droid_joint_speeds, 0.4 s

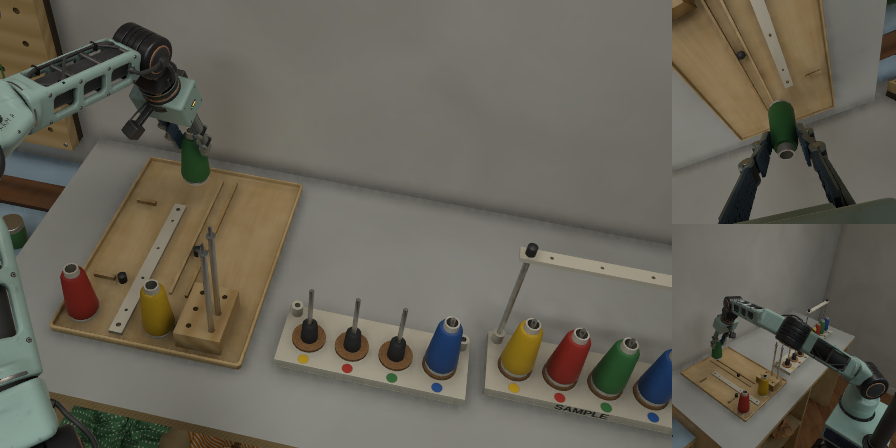R joints -43 60 -65 70 58 57 -12, 736 107 185, 40 -4 -92, 11 99 0, 41. Torso joints 387. Base. Camera -209 -309 1028, 69 10 -72, 20 -98 6

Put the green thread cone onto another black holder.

[-0.12, -0.29, -0.18, 0.58, -0.09, -0.12, -0.04, 0.74, 0.000, 0.000, 0.000, 0.000]
